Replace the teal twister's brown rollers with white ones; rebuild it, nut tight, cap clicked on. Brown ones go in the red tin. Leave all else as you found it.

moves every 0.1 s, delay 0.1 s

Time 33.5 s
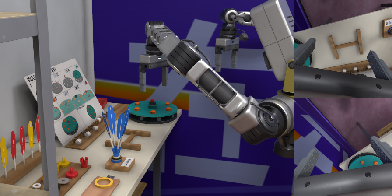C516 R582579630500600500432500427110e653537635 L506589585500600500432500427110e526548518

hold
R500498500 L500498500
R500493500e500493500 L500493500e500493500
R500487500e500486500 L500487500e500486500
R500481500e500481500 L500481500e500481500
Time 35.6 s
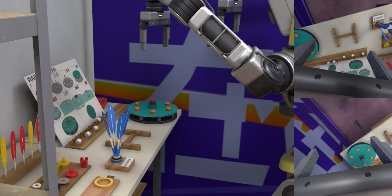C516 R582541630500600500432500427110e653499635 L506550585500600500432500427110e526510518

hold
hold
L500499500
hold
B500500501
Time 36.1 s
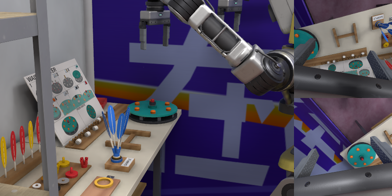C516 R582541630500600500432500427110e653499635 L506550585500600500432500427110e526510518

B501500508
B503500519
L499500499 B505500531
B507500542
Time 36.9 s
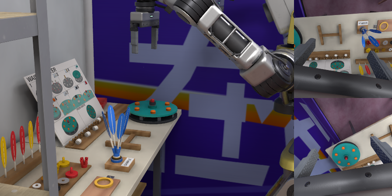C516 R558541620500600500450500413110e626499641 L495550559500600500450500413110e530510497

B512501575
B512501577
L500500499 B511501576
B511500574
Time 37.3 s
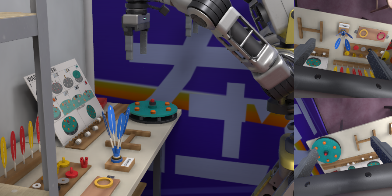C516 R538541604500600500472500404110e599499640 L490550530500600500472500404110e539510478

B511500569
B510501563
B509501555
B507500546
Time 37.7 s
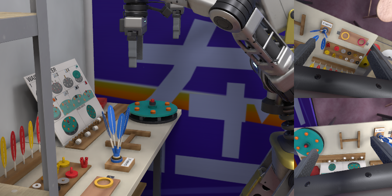C516 R523541588500600500491500400110e577499635 L492551506500600500491500400110e549510465

L500499501 B505500535
R501499502 L500499502 B503500524
B502500512
L500500501 B505500503
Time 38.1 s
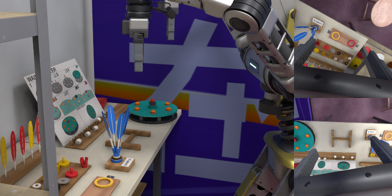C516 R519541581500600500499500400110e568499632 L494550496500600500499500400110e554510460

R500500501 B517500499
B532500499
R496502500 L496502500 B545500500
B553500500
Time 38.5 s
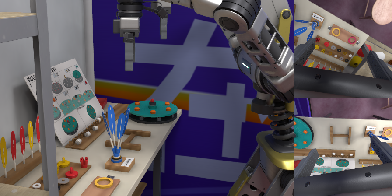C516 R507541581500600500499500400110e556499632 L481550497500600500499500400110e542510460

B555500500
B551500500
B541500500
B527500500
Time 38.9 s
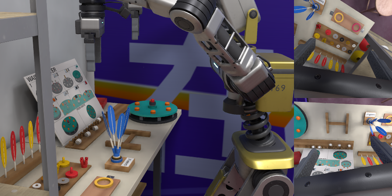C516 R484541582500600500499500400110e534499633 L458551497500600500499500400110e520510461

B511500499
B502500491
B502500475
R500500501 L500500501 B506500458
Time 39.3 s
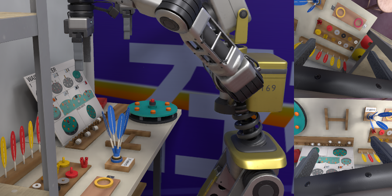C516 R483540584500600500496500400110e533499634 L454550501500600500496500400110e513510463

R498501502 L498501502 B509500445
L499500502 B510499440
B509499443
B508500452
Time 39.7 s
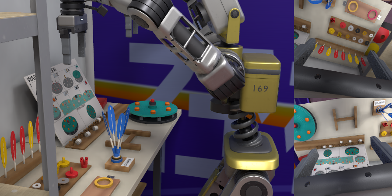C516 R486541601500600500479500402110e545499641 L444550524500600500478500402110e496510476

B506500467
L500501498 B503500485
R500500499 L500500498
hold
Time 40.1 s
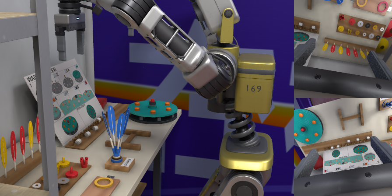C516 R488541607500600500472500404110e549499643 L441550532500600500472500404110e490510481

hold
hold
hold
hold
hold
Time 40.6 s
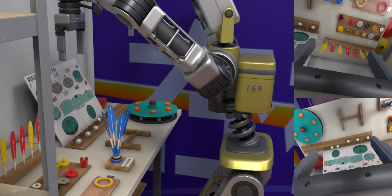C516 R488541606500600500473500404110e549499643 L441550532500600500473500404110e490510481

B500500490
B500500473
B500500457
R501500502 L500500502 B500500448
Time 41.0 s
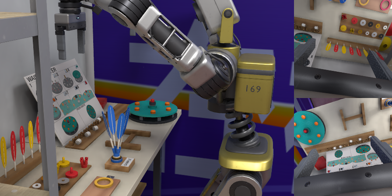C516 R493541612500600500466500406110e556499644 L440550541500600500466500406110e485510487

B500500449
B500500460
B500500478
hold
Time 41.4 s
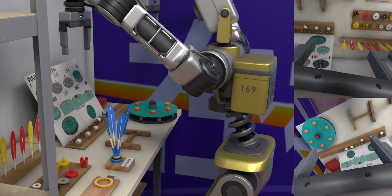C516 R501541622500600500455500411110e568499645 L440550558500600500455500411110e478510498

R499500498 L500500498
R499500499
hold
hold
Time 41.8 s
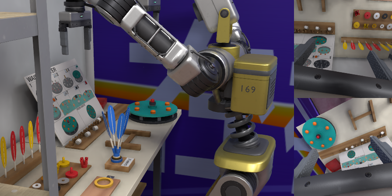C516 R501541621500600500455500411110e568499645 L440550557500600500455500411110e479510497

hold
R500502501500500500495 L502500501500500500495
R501510507 L511502506502503500500
R502522515500499500490 L523504512505506500490
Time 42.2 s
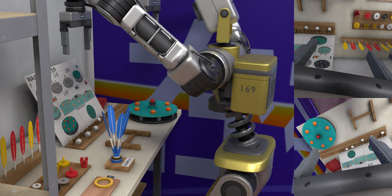C516 R501543622500600500455500411105e568500646 L442551558500600501453501412105e479510496

R503535523e503520526 L537507519507509500500
R503544530500499500490 L548509525509511501489
R503549533500498500500 L553509528511512501500e506497488
R504550533500498500490 L553510528511513501489e505496493
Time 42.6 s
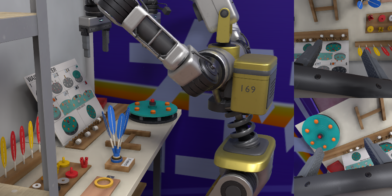C516 R502561634500600500457500410085e570509658 L462554568500599514440511421083e481509491

R504550533500498500500e507532527 L552512530511513502500e503497499
R503550534500499500490e506538527 L550515533511513503489e501498505
R503551534500499500500e506537523 L547518536511514503500e500498512
R503550533500498500490e507535520 L544521538512514503489e498497518
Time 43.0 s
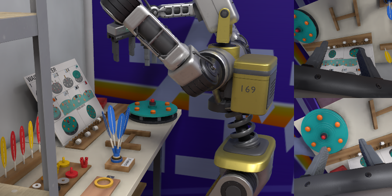C516 R504583649500600500459500409065e573524669 L484561582500595530425520437061e482507493

R503550534e507532516 L540525540512513504500e498497525
R504550534501499500490e507533514 L535528542512513505491e499497532
R504549533501498500500 L530531545512513506500
R503547532500498501495 L525533546512512506491
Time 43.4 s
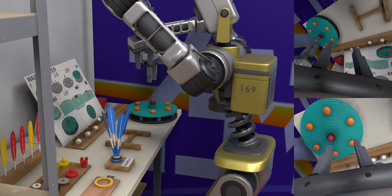C516 R506605664500600500461500408045e576538675 L499573599500589546413523457041e482506506

R502538526e504524506 L519535546511511506500
R502527518 L514537547511511507492e512502551
R501514509501499500500 L509539548511510507500e517503554
L504540547510509507493
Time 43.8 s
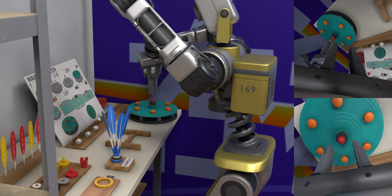C516 R507618672500600500463500407040e577546677 L507589620501580560405519475024e486507528

R500500500500500500500 L500541546509509507500
L499541546509508507493
L498541546509508507500
L497540546510507507496
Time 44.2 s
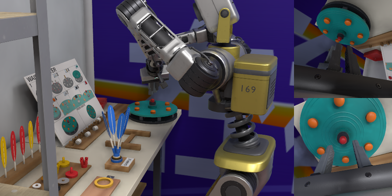C516 R507618672500600500463500407040e577546677 L507606639502572569401512490010e485523548

L497540546510507508500e483575524
L497539544509506508495e488578517
L496532535507504507500e496568512
L497523525505503506500e500550507
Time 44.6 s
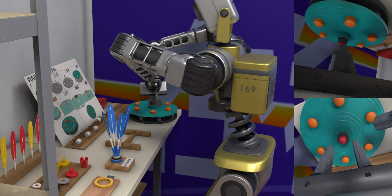C516 R506618672500600500463500407040e577546677 L507622657502564577400503500000e481553556

L497512514e502528503
R500499500 Le500512500
hold
L499501500
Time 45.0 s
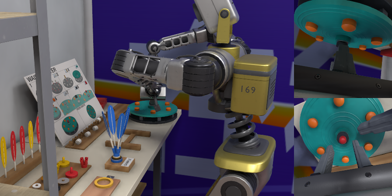C516 R507618672500600500463500407040e577546677 L507625660502562579400500502000e481560557

hold
hold
L499501500
hold
hold
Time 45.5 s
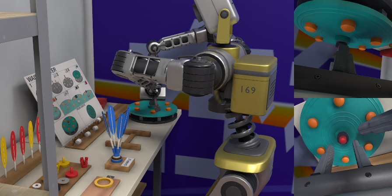C516 R507618672500600500463500407040e577546677 L506626660501562579400500502000e481561557

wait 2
Re501510502
Re502518503
Re504520503
R500500500e502518502
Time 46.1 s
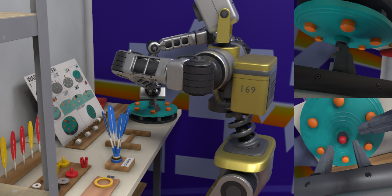C516 R506618672500600500463500407040e577550677 L506626660501562579400500502000e481561557

Re501516501
Re500516501
hold
hold
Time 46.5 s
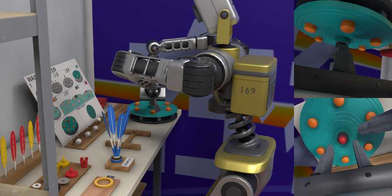C516 R506617672500600500463500407040e578558678 L506625660501562579400500502000e481561557

hold
hold
Re500534498 Le499500500
hold
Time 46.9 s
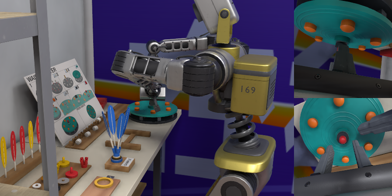C516 R506617672500600500463500407040e578561678 L506626660501562579400500502000e481561557

hold
hold
hold
hold
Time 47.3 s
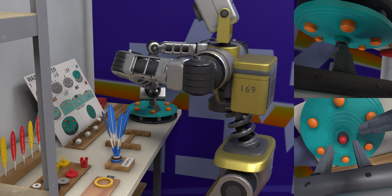C516 R507618672500600500463500407040e578566678 L506626660501562579400500502000e481561557

R500508500500500500494 L500511500
R500515500500500500490 L500521500
R499518500 L500521501
R499516500 L500514501
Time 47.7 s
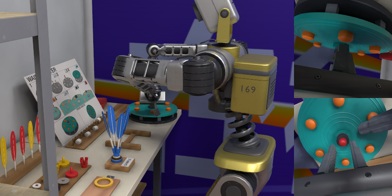C516 R506623672500600500463500407030e578568677 L506632660501562579400500501000e482566557

R500513500 L501509500
R500510500 L500508499500500500500e499513496
R500507500 L499509499
hold
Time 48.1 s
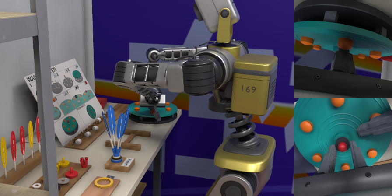C516 R506627672500600500463500407030e578569677 L506633661502560580400500502000e482570556

hold
R500500501500500500470
hold
hold
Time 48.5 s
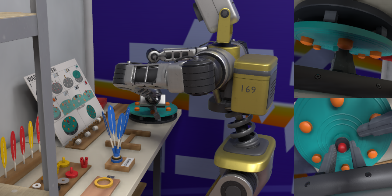C516 R507627672500600500462500407017e578569677 L506633661502560580400500502000e482571556

hold
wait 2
R499498500
R499495500
R499492500
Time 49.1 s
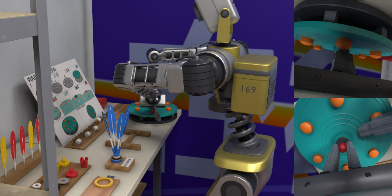C516 R507627672500600500463500407017e578569677 L506633661502560580400500502000e482571556

R499490500
R499491500
R500495501
R500495501
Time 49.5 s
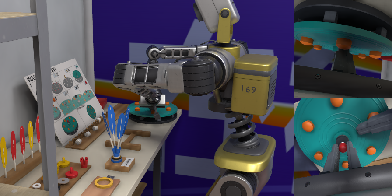C516 R506623672500600500463500407017e578568677 L506633661502560580400500502000e482571556

R500493500
R499493500
R499493501 L499507498
L499498498
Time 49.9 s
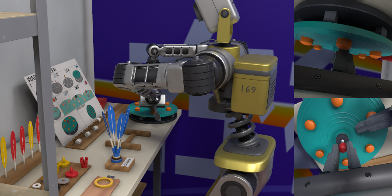C516 R506620672500600500463500407017e578567677 L506633661502560580400500502000e482571556

L499486499
L499468501
L500457500
L500462499
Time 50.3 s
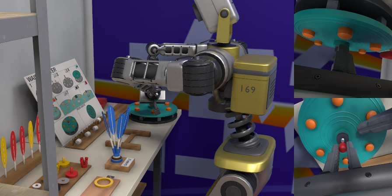C516 R506620672500600500463500407017e578567677 L506624661501561579400500502000e480560556

L501473500
L500486500
hold
L500500500
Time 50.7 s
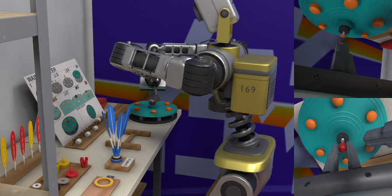C516 R506620672500600500463500407017e578567677 L506614660501562579400500502000e480553555

hold
B500500501
B500500507
B500500519
L499500500 B500500534
